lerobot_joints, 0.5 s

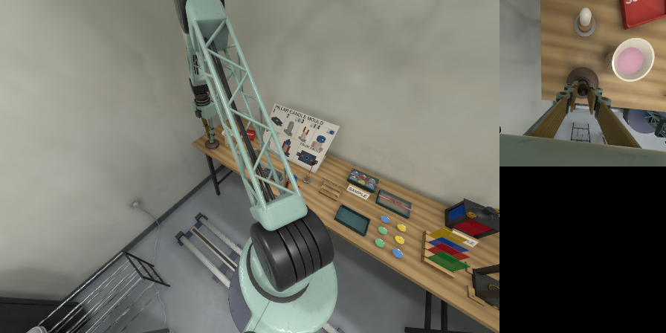R joints 28 53 88 0 40 -117, 803 -418 866, -1 0 -100, -100 2 1, 24. Torso joints 159. Camera 28 148 1586, 40 -52 -75, -79 -61 0
{"j1.pos": 28.3, "j2.pos": 53.2, "j3.pos": 87.5, "j4.pos": -0.5, "j5.pos": 39.5, "j6.pos": -116.6, "grip.pos": 14, "t1.pos": 159.4}

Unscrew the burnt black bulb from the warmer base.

{"j1.pos": 28.4, "j2.pos": 53.0, "j3.pos": 88.0, "j4.pos": 0.0, "j5.pos": 38.8, "j6.pos": -163.5, "grip.pos": 11, "t1.pos": 159.5}
